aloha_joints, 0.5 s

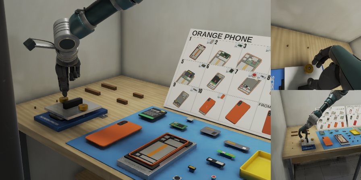R joints 32 71 -74 104 13 -48 90, 453 -356 85, 0 -1 -100, 93 -37 1, 34, tips 15 22 125, 23 72 125, 6 71 125, -10 40 66, -21 39 60. Torso joints 892. Base. Camera -471 23 409, 77 -55 -31, -58 -81 1
[0.554, 1.231, -1.294, 1.808, 0.233, -0.836, 1.578, 0.36, 0.015, 0.022, 0.125, 0.023, 0.072, 0.125, 0.006, 0.071, 0.125, -0.010, 0.040, 0.066, -0.021, 0.039, 0.060, 0.892, 0.000, 0.000, 0.000]

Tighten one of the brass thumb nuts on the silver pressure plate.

[0.546, 1.186, -1.315, 1.685, 0.207, -0.645, 1.449, 0.36, 0.015, 0.022, 0.125, 0.023, 0.072, 0.125, 0.007, 0.071, 0.126, -0.010, 0.040, 0.066, -0.021, 0.039, 0.060, 0.892, 0.000, 0.000, -0.001]
